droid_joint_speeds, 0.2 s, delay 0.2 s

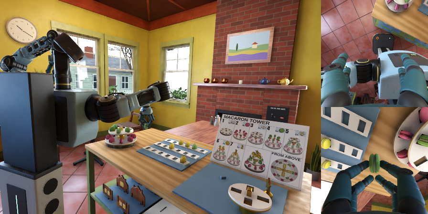R joints 111 39 -112 89 -81 75 135, 557 -189 154, 17 0 -99, -4 100 -1, 18, tips 19 -17 130, 19 17 131, -19 9 128, -19 -9 128. L joints 170 53 -98 115 -19 115 -13, 179 182 453, 0 0 -100, 0 -100 0, 112, tips 19 66 131, 19 -66 131, -19 -66 131, -19 66 131. Torso joints 627. Base. Camera -514 -678 451, 93 34 -14, 35 -94 3

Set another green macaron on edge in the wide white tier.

[-0.20, -0.99, 0.17, -0.91, 0.07, 0.08, -0.23, 0.97, 0.000, 0.000, 0.000, 0.000, 0.000, 0.000, 0.000, 0.000, 0.000, 0.000, 0.000, 0.000, 0.00, 0.00, 0.00, 0.00, 0.00, 0.00, 0.00, 0.00, 0.000, 0.000, 0.000, 0.000, 0.000, 0.000, 0.000, 0.000, 0.000, 0.000, 0.000, 0.000, 0.000, 0.000, 0.000, 0.00]
